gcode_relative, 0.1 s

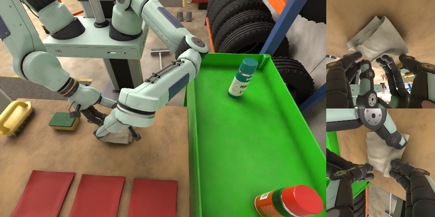R 554 207 842, -2 50 -87, 3 -87 -50, 50, tips 0 -37 176, 15 35 178, -15 35 178. L 576 216 844, -32 -49 -81, 78 -62 7, 99, tips 0 62 177, 15 -60 178, -15 -60 178. Camera 872 433 1345, -60 -6 -80, -8 100 -2

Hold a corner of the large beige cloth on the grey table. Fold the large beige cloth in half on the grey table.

T1 G91 G1 X0.0 Y0.0 Z0.0 A0.0 B0.0 C0.0 S49.8
T2 G91 G1 X0.5 Y-0.1 Z-2.5 A0.0 B0.0 C0.0 S99.8
